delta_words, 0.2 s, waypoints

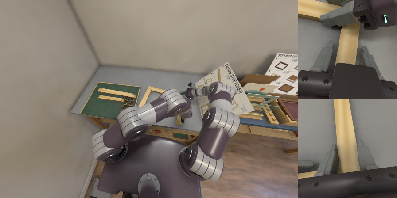R 264 712 514, -72 64 27, 35 0 94, 40. L 279 712 418, 24 70 67, 94 0 -34, 56. Base. Camera 735, 0 83 56, 100 0 0

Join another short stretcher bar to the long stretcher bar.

R right 0 tipaway 0 open 15 L up 10 B500500500
